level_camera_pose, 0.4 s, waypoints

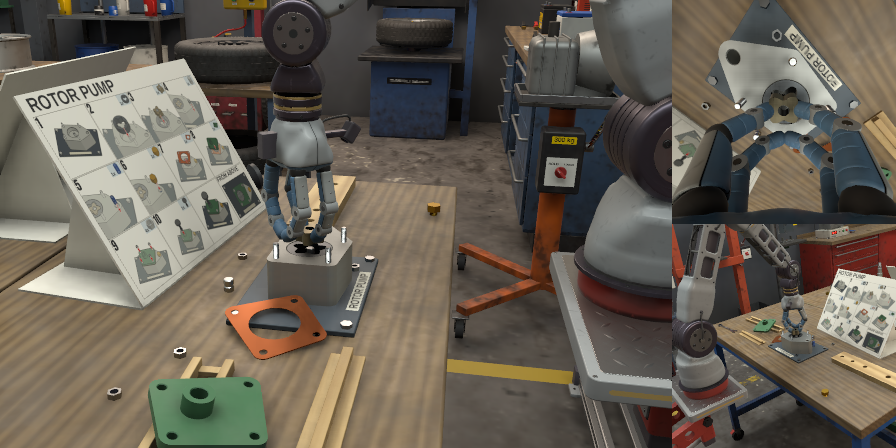R -48 313 830, -1 100 1, 56 1 -83, 18, tips 18 -17 146, 18 17 147, -18 6 142, -18 -5 142. Base. Camera 405, 0 34 94, 100 -1 0
R488578458499600501556501417018t500500500i500500500m500500500r500500500 B500500500

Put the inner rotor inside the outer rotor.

R488581458500600501557501418004t500517493i500475489m500488494r500512494
